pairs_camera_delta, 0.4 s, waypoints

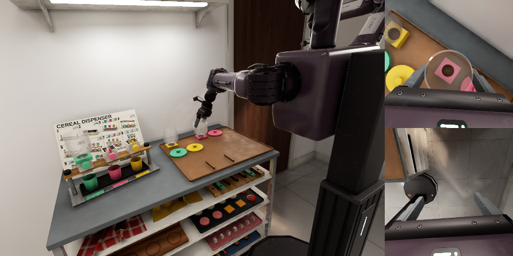R 704 -337 1113, 8 93 36, 85 -25 46, 110. L 51 -33 1290, -29 79 55, 54 -34 77, 93. Base. Camera 1355, -8 -93 -36

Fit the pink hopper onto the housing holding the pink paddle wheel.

R: position x=+0 y=+0 z=+0 | L: position x=-15 y=-59 z=-40 rotation rx=+0.2 ry=-0.3 rz=-0.4 grip=-4 | base forward=+0 left=+0 turn_left=+0.0
